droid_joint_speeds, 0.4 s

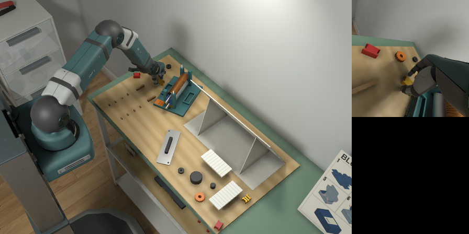R joints -28 73 82 -12 -7, 617 304 30, 4 -6 -100, 84 55 0, 19, tips 15 23 124, 15 71 125, 6 43 74. Torso joints 855. Base. Camera -35 -896 1467, 32 53 -78, 84 -55 -2

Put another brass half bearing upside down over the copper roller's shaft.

[0.00, 0.03, -0.02, -0.01, -0.03, 0.83, 0.000, 0.006, 0.000, 0.000, -0.006, 0.000, 0.000, 0.000, 0.000, 0.000, 0.000, 0.000, 0.000]
